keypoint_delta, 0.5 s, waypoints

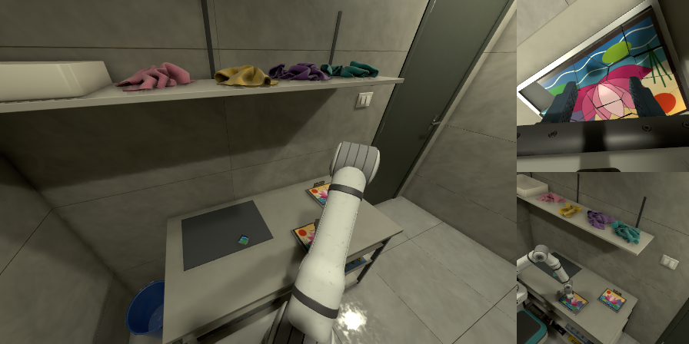R 327 765 532, 0 100 1, -100 0 8, 64. Base. Camera 824, 0 56 83, 100 0 0

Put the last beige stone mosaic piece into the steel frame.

R294499510491500488508500513 B500500500
